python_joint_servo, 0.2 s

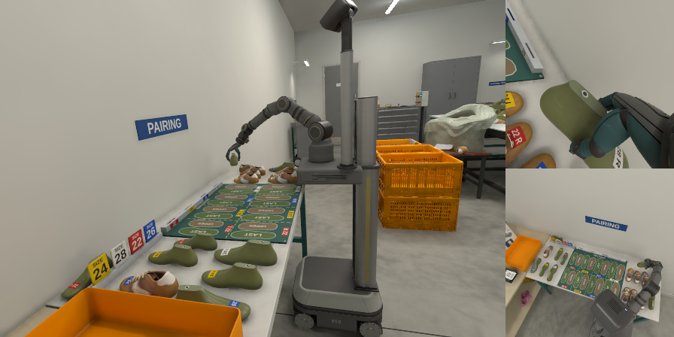R joints 31 48 13 75 27 32 -62, 616 -143 116, 0 0 -100, 95 30 0, 48, tips 13 9 104, 17 68 105, 3 69 105. Torso joints 587. Base. Camera 35 1414 464, 27 -93 -24, -96 -26 -9
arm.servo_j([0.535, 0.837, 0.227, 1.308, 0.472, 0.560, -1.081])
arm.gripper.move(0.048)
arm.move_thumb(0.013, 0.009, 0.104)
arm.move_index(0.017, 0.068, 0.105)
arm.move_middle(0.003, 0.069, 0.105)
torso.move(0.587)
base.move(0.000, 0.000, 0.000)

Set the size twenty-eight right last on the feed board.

arm.servo_j([0.705, 0.711, 0.430, 1.569, 0.486, 0.663, -1.450])
arm.gripper.move(0.033)
arm.move_thumb(0.014, 0.035, 0.100)
arm.move_index(0.017, 0.051, 0.102)
arm.move_middle(0.004, 0.059, 0.103)
